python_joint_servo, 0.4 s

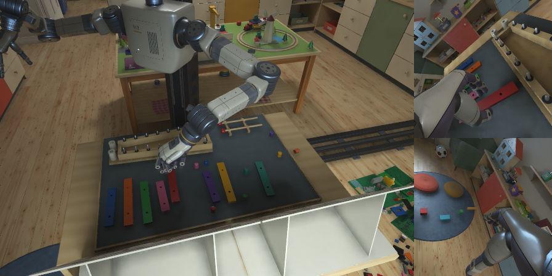R joints 69 62 -39 113 -113 96 -142, 536 -321 251, 0 0 -100, 100 0 0, 96, tips 15 -12 123, 21 106 124, 4 106 125, -13 107 122, -28 104 102. L joints 48 73 -50 95 99 -59 -35, 531 381 53, 0 1 -100, -68 74 1, 33, tips 15 -23 124, 23 -71 125, 6 -71 125, -10 -40 66, -22 -39 59. Torso joints 596. Base. Camera 1007 771 720, -66 -36 -66, -48 88 0
right.servo_j([1.197, 1.075, -0.673, 1.966, -1.981, 1.675, -2.479])
right.gripper.move(0.096)
right.move_thumb(0.015, -0.012, 0.123)
right.move_index(0.021, 0.106, 0.124)
right.move_middle(0.004, 0.106, 0.125)
right.move_ring(-0.013, 0.107, 0.122)
right.move_little(-0.028, 0.104, 0.102)
left.servo_j([0.833, 1.282, -0.867, 1.666, 1.727, -1.028, -0.615])
left.gripper.move(0.033)
left.move_thumb(0.015, -0.023, 0.124)
left.move_index(0.023, -0.071, 0.125)
left.move_middle(0.006, -0.071, 0.125)
left.move_ring(-0.010, -0.040, 0.066)
left.move_little(-0.022, -0.039, 0.059)
torso.move(0.596)
base.move(0.000, 0.000, 0.000)

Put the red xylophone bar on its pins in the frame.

right.servo_j([1.196, 1.075, -0.673, 1.965, -1.980, 1.673, -2.480])
left.servo_j([0.827, 1.240, -0.875, 1.629, 1.719, -1.028, -0.661])
left.move_little(-0.021, -0.039, 0.058)
